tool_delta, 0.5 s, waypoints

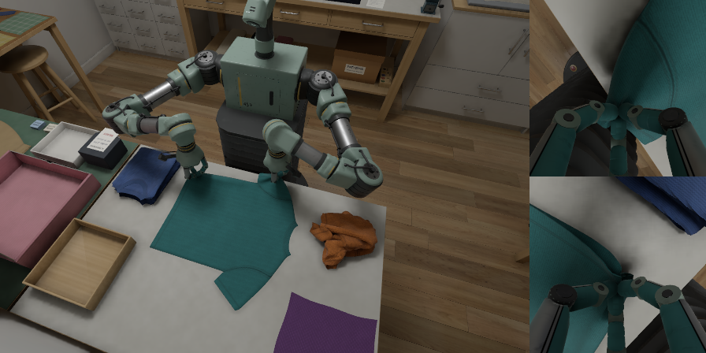R -260 824 613, -1 100 0, 30 0 95, 0, tips 0 -9 143, 7 4 143, -6 1 142. L 45 808 593, 3 99 11, -30 12 -95, 1, tips 0 10 143, 7 -4 143, -8 -3 143. Base. Camera 863, 0 81 59, 100 0 0

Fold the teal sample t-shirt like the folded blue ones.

R501516500500500500522t500520486i473485477m526488478 L500481502501500500523t500478485i472517476m528515476 B500500500
